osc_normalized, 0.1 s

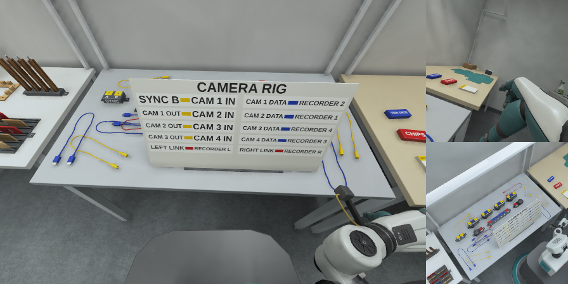R 213 -463 912, 39 -58 -71, -7 -79 60, 72, tips 15 -12 123, 15 106 124, 6 43 75, -10 40 66, -22 39 61. Base. Head -1 51. Camera 95 -5 1395, 58 0 -82, -1 -100 0

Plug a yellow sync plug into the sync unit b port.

[-0.002, -0.006, -0.002, 0.000, 0.000, 0.000, -0.49, 0.000, 0.000, 0.000, 0.000, 0.000, 0.000, 0.000, 0.000, 0.000, 0.000, 0.000, 0.000, 0.000, 0.000, 0.000, 0.002, 0.014, 0.001, 0.000, 0.000]
